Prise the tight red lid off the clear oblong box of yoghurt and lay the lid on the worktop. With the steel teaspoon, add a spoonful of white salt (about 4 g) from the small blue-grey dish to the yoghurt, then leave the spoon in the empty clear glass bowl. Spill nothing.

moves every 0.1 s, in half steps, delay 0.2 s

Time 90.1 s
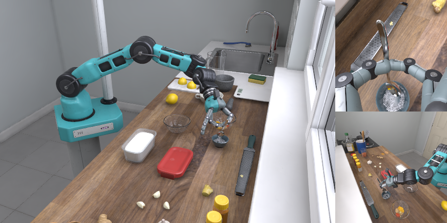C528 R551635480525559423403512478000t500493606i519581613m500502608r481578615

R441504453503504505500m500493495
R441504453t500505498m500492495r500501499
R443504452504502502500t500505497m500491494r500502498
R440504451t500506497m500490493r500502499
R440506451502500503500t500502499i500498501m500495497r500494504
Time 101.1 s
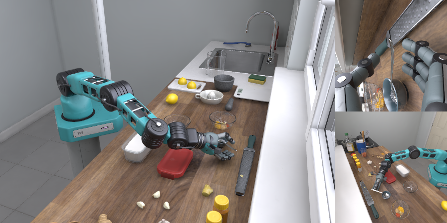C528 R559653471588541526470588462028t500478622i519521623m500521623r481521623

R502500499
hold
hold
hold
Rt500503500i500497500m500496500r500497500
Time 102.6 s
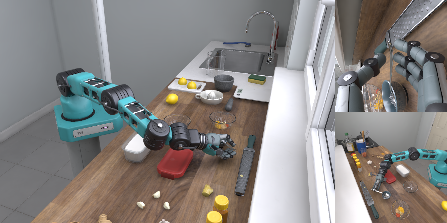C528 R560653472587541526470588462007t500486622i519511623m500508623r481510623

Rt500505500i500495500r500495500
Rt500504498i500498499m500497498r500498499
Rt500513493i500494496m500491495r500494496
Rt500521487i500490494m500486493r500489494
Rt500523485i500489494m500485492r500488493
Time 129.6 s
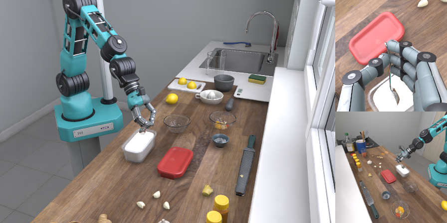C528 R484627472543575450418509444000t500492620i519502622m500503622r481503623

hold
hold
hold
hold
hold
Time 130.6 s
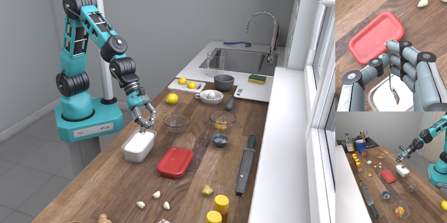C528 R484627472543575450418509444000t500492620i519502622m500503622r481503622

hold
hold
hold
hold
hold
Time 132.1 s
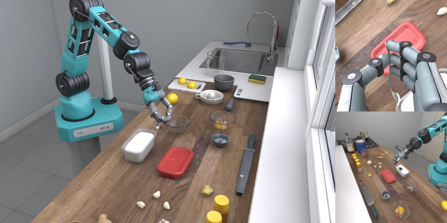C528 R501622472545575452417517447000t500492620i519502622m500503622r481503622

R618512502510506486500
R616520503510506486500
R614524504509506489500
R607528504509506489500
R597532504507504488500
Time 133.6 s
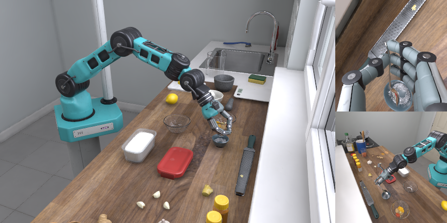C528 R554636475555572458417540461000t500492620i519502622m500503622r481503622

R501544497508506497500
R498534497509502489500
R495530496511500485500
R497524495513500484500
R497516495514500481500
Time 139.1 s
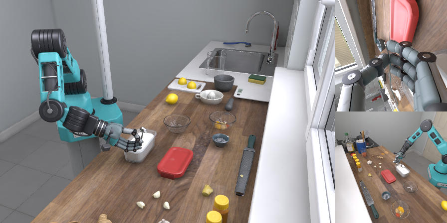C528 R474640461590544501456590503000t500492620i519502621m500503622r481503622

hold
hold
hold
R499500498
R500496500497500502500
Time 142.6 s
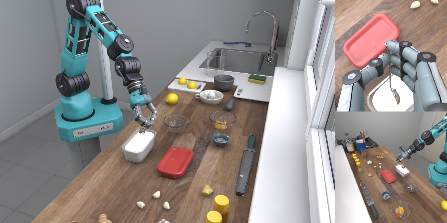C528 R484626472536575444414502449000t500492620i519502621m500503622r481503622

hold
hold
hold
hold
hold
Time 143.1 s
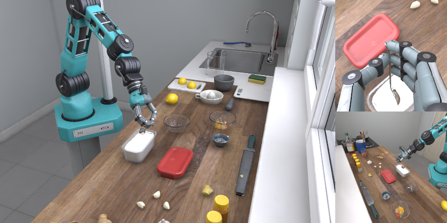C528 R484627472536575444414502449000t500492620i519502621m500503622r481503622

R503498501502498499500
R518484502501494494500
R539470505501490487500
R570468510503482476500
R597474511504474466500
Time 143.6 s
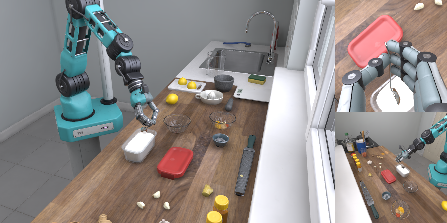C528 R486624472539574445416505446000t500492620i519502621m500503622r481503622

R610482512503472462500
R616490513503470462500
R616498513503468459500
R617504512503468459500
R616512510503468459500
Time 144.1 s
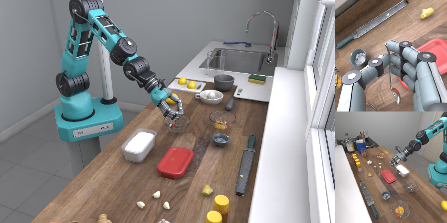C528 R514619476571559460436530430000t500492620i519502621m500503622r481503622

R617520508503468459500
R611526507503470459500
R602528508503472462500
R578536505501478470500
R556542503501484480500
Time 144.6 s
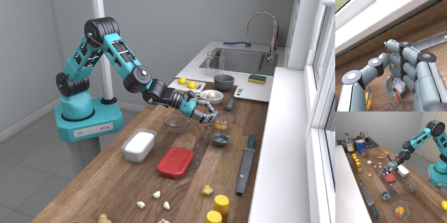C528 R544622480594530485471550418000t500492620i519502621m500503622r481503622

R533538502501490487500
R517530500502496492500
R507516500
hold
hold
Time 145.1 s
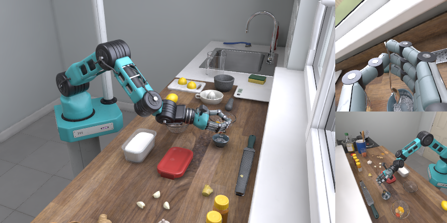C528 R555631480599516495487554417000t500492620i519502621m500503622r481503622

hold
R506516505494500499500
R513532508489500498500
R512534507
R504524499
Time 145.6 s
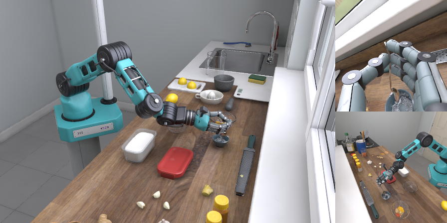C528 R556633481599515495487551415000t500492620i519502621m500503622r481503622

R503522491511500502500
R503522483527500504500
R503524479535500505500
R501524480536500507500
R502520484529502507500
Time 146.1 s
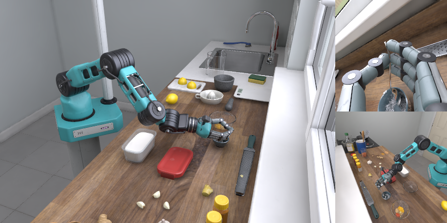C528 R558640479598517496487559421000t500492620i519502622m500503622r481503622

R502516492522502504500
R501514494519502504500
R498514494519500504500
R498518494522500504500
R495520493525502505500
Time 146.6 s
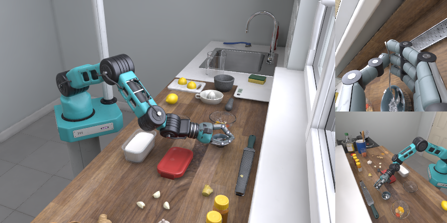C528 R558645476597523500482576437000t500492620i519502622m500503622r481503622

R496516498522502504500
R496512501517500503500
R497510502514500503500
R497508502512500504500
R498506504512500504500
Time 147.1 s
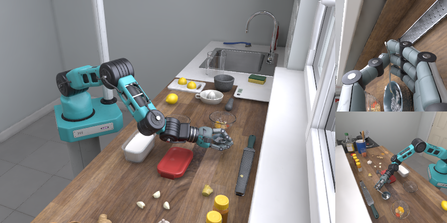C528 R557649475596526504479585452000t500492620i519502622m500503622r481503622

R498504501515502504500
R500506500518502505500
R501506497518500505500
R499508496522500507500
R499508496524502508500
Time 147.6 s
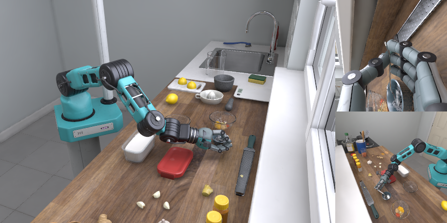C528 R557651476595529506475590465000t500492620i519502622m500503622r481503622

R497510492529504507500
R495510489532508507500
R491506487530512509500
R488498489527512511500
R485490489524514510500
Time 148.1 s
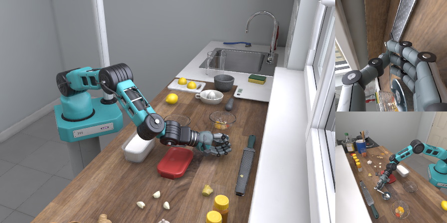C528 R556653474594534510467594489000t500492620i519502622m500503622r481503622

R488486489520514511500
R493490493512508507500
hold
hold
hold
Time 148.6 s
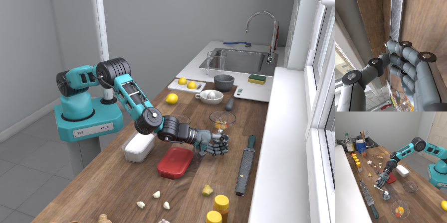C528 R553651471592540507460591508000t500492620i519502622m500503622r481503622

hold
hold
hold
R507498500482492495500
R514496500464484490500
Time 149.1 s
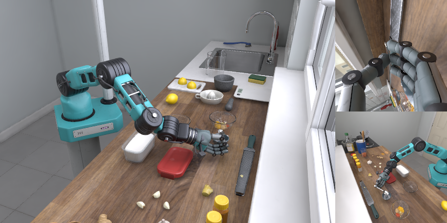C528 R553651471592540507460591508000t500492620i519502622m500503622r481503622

R518492502454478485500
R518486505449474482500
R516476509443474481500
R512470514442478482500
R506462520440482480500
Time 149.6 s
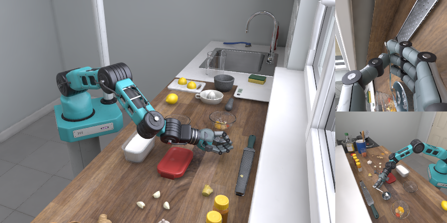C528 R557649472594532511473591469000t500492620i519502622m500503622r481503622

R501462523442484479500
R496464527442486479500
R494466531442490479500
R492470534443494481500
R491476533447498483500
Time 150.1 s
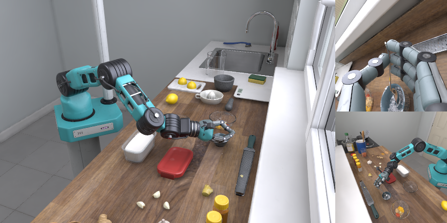C528 R558639478597519512497564423000t500492620i519502622m500503622r481503622

R490486531454500485500
R492492527460500488500
R496498515477500494500
hold
R500500500
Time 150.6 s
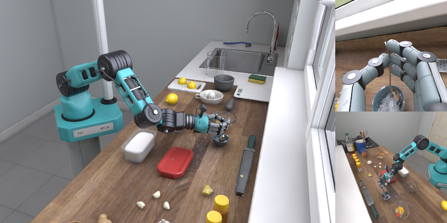C528 R555634486599510507504527404000t500492620i519502622m500503622r481503622

hold
hold
hold
R500504500
R500508500502500499500
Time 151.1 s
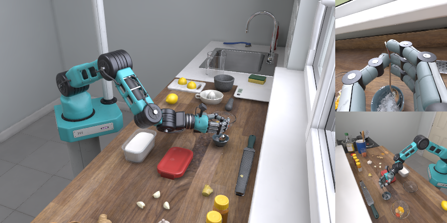C528 R555634486599510507505526404000t500492620i519502622m500503622r481503622

R503510491512500504500
R505510482524500508500
R505512479531500510500
R505514479533500509500
R505514479534500511500
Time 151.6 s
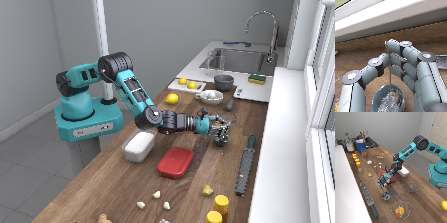C528 R556636484599512509503537407000t500492620i519502622m500503622r481503622

R506518481534500511500
R506520481537500511500
R505522482537500511500
R503522486531502510500
R502520492527504511500
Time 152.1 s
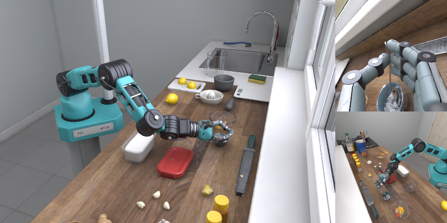C528 R558641479597519513498565424000t500492620i519502622m500503622r481503622

R502520496524502510500
R502518499522500507500
R501516502518500505500
R498512504516500506500
R498510504514502507500
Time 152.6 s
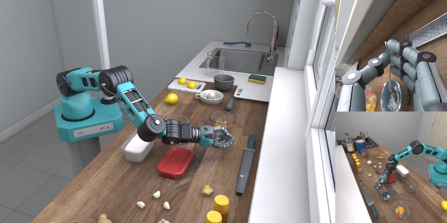C528 R558646477596524517491580441000t500492620i519502622m500503622r481503622

R499508503513502505500
R501506504513500505500
R500504500513500505500
R501504497514502507500
R499508496518502509500
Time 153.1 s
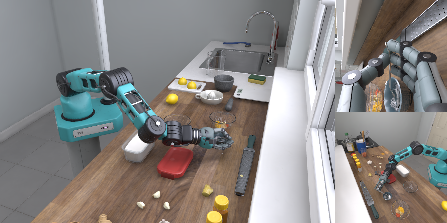C528 R558649478594527520486586452000t500492620i519502622m500503622r481503622

R500510493525504512500
R499512491528506512500
R495514489531510513500
R491512487531514513500
R488506489527514511500
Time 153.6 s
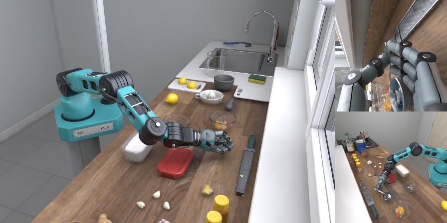C528 R558651476592532522475592471000t500492620i519502622m500503622r481503622

R487502492520514508500
R487502492516516509500
R487500492516516509500
R483492492516520509500t500522487m500482489
R480488492516524509500
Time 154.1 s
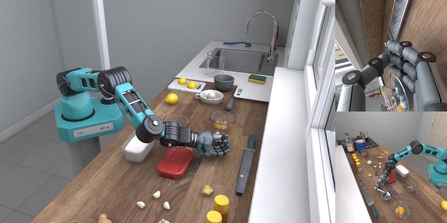C528 R554653474592536516464593495000t500492620i519502622m500503622r481503622

R485488496509518506500
hold
R500500500501500502500
hold
hold
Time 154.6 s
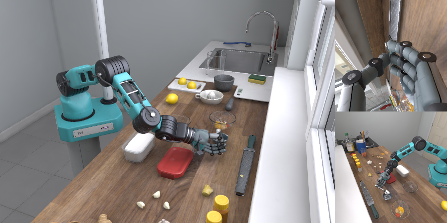C528 R551651472592540507460591508000t500492620i519502622m500503622r481503622

hold
hold
hold
R483490497
R463480496
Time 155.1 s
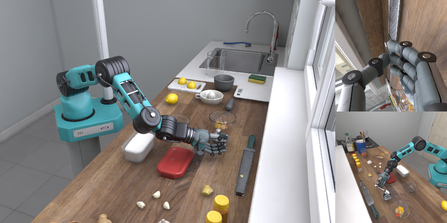C528 R551651472591540507459591508000t500492620i519502622m500503622r481503622

R440470490501502502500
R424468489501502504500
R412470488
R410478489499500503500
R409482487
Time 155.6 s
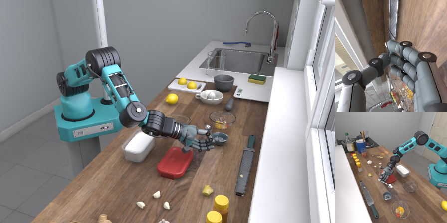C528 R537645470591541507458590508000t500492620i519502622m500503622r481503622

R410484489499502503500
R407488488
R407490488
R406492487498500501500
R407494488
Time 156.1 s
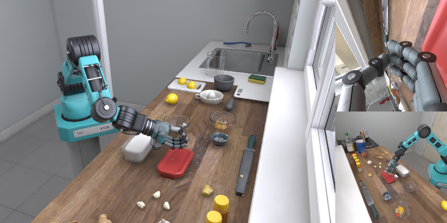C528 R513641466590543505457590509000t500492620i519502622m500503622r481503622

R407496488498500501500
R407498488497502502500
R407498488494500502500
R410500489492500503500
R421496491481500508500
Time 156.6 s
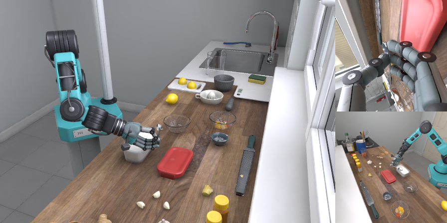C528 R488639463590544503456590507000t500492620i519502622m500503622r481503622

R437486497468498517500
R469478504461496524500
R497474509457496529500
R515474514458496534500
R518472516460498537500
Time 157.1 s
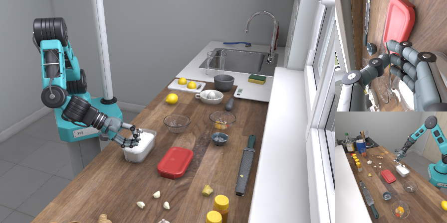C528 R473637462584554492445582484000t500492620i519502622m500503622r481503622

R521474517463500538500
R522474519464500539500
R524478520462500540500
R526480524462500540500
R527486525462502540500
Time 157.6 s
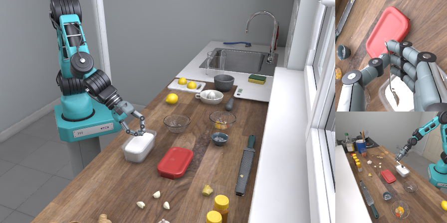C528 R477630466563572470424549458000t500492620i519502622m500503622r481503622

R527488525464502539500
R524490520471500532500
R517492515478500525500
R508496509487502513500
hold
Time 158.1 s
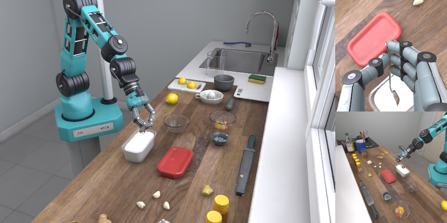C528 R483627471539575447414508449000t500492620i519502622m500503622r481503622

hold
hold
hold
hold
hold
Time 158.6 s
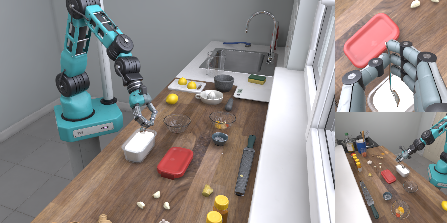C528 R484626472536575444414503449000t500492620i519502622m500503622r481503622

hold
hold
hold
hold
hold
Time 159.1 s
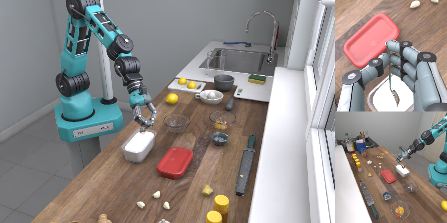C528 R484626472536575444414503449000t500492620i519502622m500503622r481503622

hold
hold
hold
hold
Ri500491495r500492497
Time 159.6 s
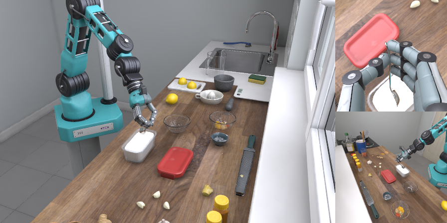C528 R484627472536575444414503449000t500492620i519502622m500503622r481503622

hold
hold
Rr500490495
R505494504502496499500
R516482513505492494500
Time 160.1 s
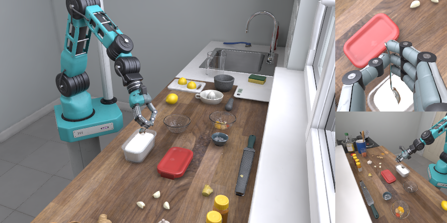C528 R484627472536575444414503449000t500492620i519502621m500503622r481504623

R531474525511484488500
R549478539516476482500
R559486547520470476500
R562492552521468474500
R562498552521466474500
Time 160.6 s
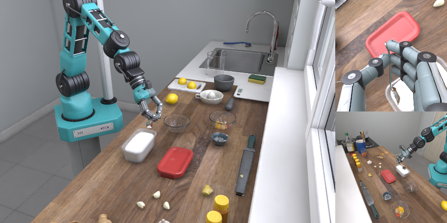C528 R492622479550575457422517439000t500492620i519502621m500503622r481503623

R565504553521466474500
R567508551521466474500
R565514553522466473500
R563520549521468474500
R558528545520470476500
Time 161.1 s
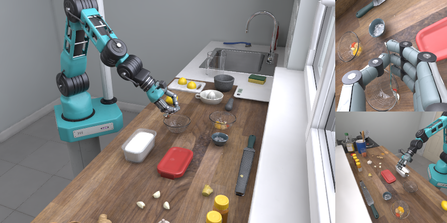C528 R509622493575566489450544426000t500492620i519502621m500503622r481503623

R548530538516476482500
R530528523511484488500
R517520515504492492500
R506510505
R501504502
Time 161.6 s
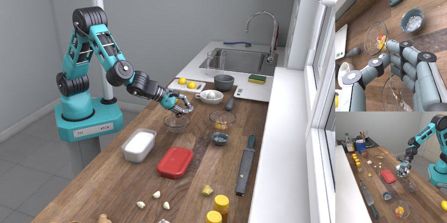C528 R521629503584553514474561425000t500492620i519502621m500503622r481503623

hold
hold
R500512500504498499500
R500526500507496500500
R499542498509494499500
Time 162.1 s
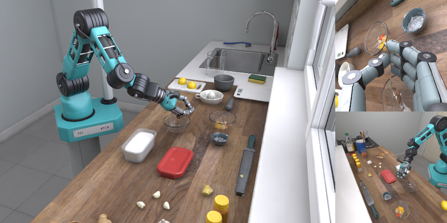C528 R521630504584552515475562425000t500492620i519502621m500503622r481503623

R497552499512492499500
R496552498512492499500
R499544498512492499500
R500534500509494499500
R502526499509496499500
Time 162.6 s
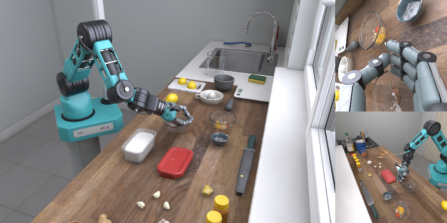C528 R521641504583550525480568430000t500492620i519502621m500503622r481503623

R500518500
R500512500504498499500i500492496r500489494
hold
hold
R500500500
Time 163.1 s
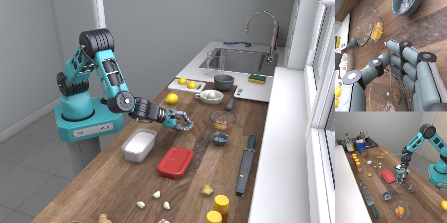C528 R521646504583547530482573434000t500492620i519502621m500503622r481503622

hold
Rt500517491i500494497m500486493r500492496
Rt500506497i500498499m500495498r500497499
Rt500499500i500501500m500501500r500501500
hold
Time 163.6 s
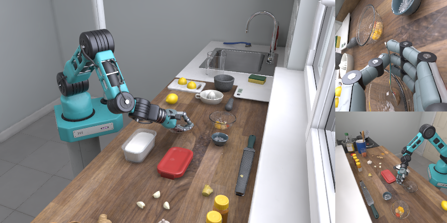C528 R521647504583547530483573434000t500492621i519502622m500504622r481503622

Rt500499500i500501500
Ri500501500m500500499r500500499
Rt500497500i500503500m500503500r500503500
Rt500492500i500509501m500510500r500510500
Rt500487500i500513501m500513500r500514500
